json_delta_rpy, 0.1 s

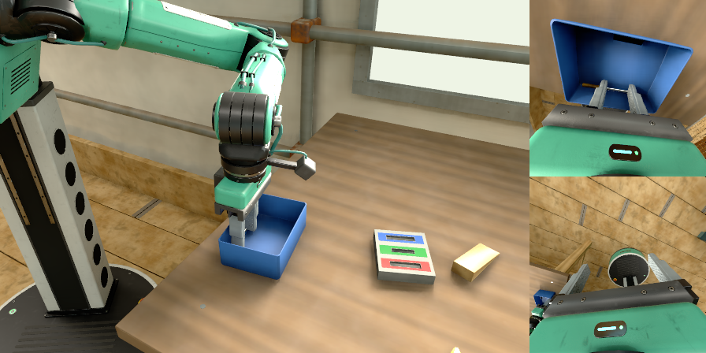R 646 40 1132, 0 0 -100, 0 -100 0, 110. L 304 550 870, -3 -5 -100, 90 -43 -1, 39. Camera 832 563 1313, -84 4 -54, 6 100 -2

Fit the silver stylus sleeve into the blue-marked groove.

{"left": {"position": {"x": 0.0, "y": 0.3, "z": 5.0}, "rotation": {"roll": 0.0, "pitch": -0.2, "yaw": 0.0}, "grip": 0.00}}
